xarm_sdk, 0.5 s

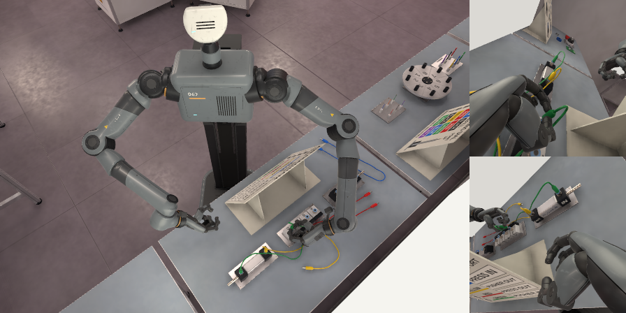R 423 2 147, -73 63 -27, 60 40 -69, 12, tips 17 27 108, 26 66 109, 6 44 75, -13 40 66. L 450 308 83, -47 -75 -47, -88 43 20, 0, tips 17 -34 107, 25 -55 110, 6 -45 63, -14 -43 56. Base. Camera 893 156 1314, -53 -7 -84, -6 100 -4
right.set_servo_cartesian([422.9, 2.0, 146.6, -111.5, -42.3, 64.0])
right.set_gripper_position(105)
right.move_thumb(16.9, 26.9, 107.6)
right.move_index(25.7, 66.4, 109.4)
right.move_middle(5.6, 44.1, 74.9)
right.move_ring(-13.1, 40.3, 66.2)
left.set_servo_cartesian([450.0, 307.8, 82.7, 157.2, -59.4, -96.4])
left.set_gripper_position(0)
left.move_thumb(16.9, -34.0, 107.3)
left.move_index(24.6, -55.1, 109.9)
left.move_middle(5.6, -45.3, 63.5)
left.move_ring(-13.6, -42.8, 56.0)
base.move(0.0, 0.0, 0.0)

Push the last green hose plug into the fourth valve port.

right.set_servo_cartesian([424.2, 2.8, 146.2, -111.4, -42.3, 64.0])
right.set_gripper_position(106)
right.move_thumb(16.8, 26.9, 107.6)
right.move_index(25.4, 66.4, 109.4)
right.move_middle(5.6, 44.1, 75.0)
right.move_ring(-13.3, 40.6, 66.0)
left.set_servo_cartesian([449.5, 308.4, 89.4, 156.8, -59.3, -96.1])
left.move_thumb(19.5, -47.4, 101.4)
left.move_index(23.6, -42.0, 101.0)
left.move_middle(5.6, -45.3, 62.5)
left.move_ring(-13.4, -42.9, 55.9)
